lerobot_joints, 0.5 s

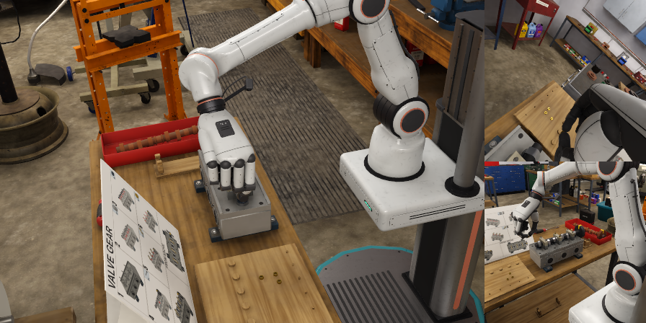R joints -4 17 94 11 92 -137, 559 165 183, 3 1 -100, -19 98 1, 0, tips 24 53 155, 26 78 157, 9 62 97, -14 58 87, -30 57 78. Torso joints 472. Base. Camera 758 1172 958, -17 -81 -56, -97 24 -5
{"j1.pos": -3.7, "j2.pos": 16.8, "j3.pos": 93.6, "j4.pos": 11.1, "j5.pos": 91.8, "j6.pos": -136.7, "grip.pos": 0, "thumb_x.pos": 24.5, "thumb_y.pos": 53.5, "thumb_z.pos": 155.0, "index_x.pos": 26.2, "index_y.pos": 78.1, "index_z.pos": 157.2, "middle_x.pos": 9.3, "middle_y.pos": 62.3, "middle_z.pos": 97.3, "ring_x.pos": -13.7, "ring_y.pos": 58.4, "ring_z.pos": 86.6, "little_x.pos": -30.4, "little_y.pos": 56.6, "little_z.pos": 77.9, "t1.pos": 472.2, "forward.pos": 0.0, "left.pos": 0.0, "turn_left.pos": 0.0}

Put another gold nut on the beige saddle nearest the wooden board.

{"j1.pos": 0.8, "j2.pos": 26.4, "j3.pos": 81.7, "j4.pos": -8.3, "j5.pos": 115.4, "j6.pos": -166.3, "grip.pos": 0, "thumb_x.pos": 25.0, "thumb_y.pos": 56.2, "thumb_z.pos": 153.9, "index_x.pos": 27.0, "index_y.pos": 75.4, "index_z.pos": 156.1, "middle_x.pos": 9.2, "middle_y.pos": 62.1, "middle_z.pos": 97.4, "ring_x.pos": -13.9, "ring_y.pos": 58.6, "ring_z.pos": 86.5, "little_x.pos": -29.9, "little_y.pos": 56.5, "little_z.pos": 77.7, "t1.pos": 472.2, "forward.pos": -0.1, "left.pos": 0.1, "turn_left.pos": 0.0}
